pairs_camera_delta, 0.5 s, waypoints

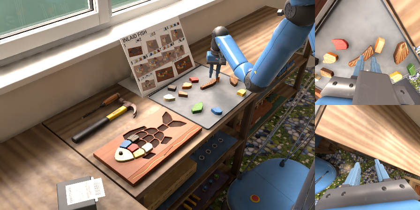R 658 -364 1652, -20 44 87, 17 -86 47, 42. L 287 -154 1592, -2 78 62, 100 6 -4, 22. Base. Camera 876, 1 -81 -59

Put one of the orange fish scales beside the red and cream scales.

R: position x=+0 y=+0 z=+1 rotation rx=+0.3 ry=-0.3 rz=-0.3 | L: position x=+33 y=-21 z=+34 rotation rx=-2.7 ry=+6.6 rz=+4.4 grip=+10 | base forward=+0 left=+0 turn_left=+0.0
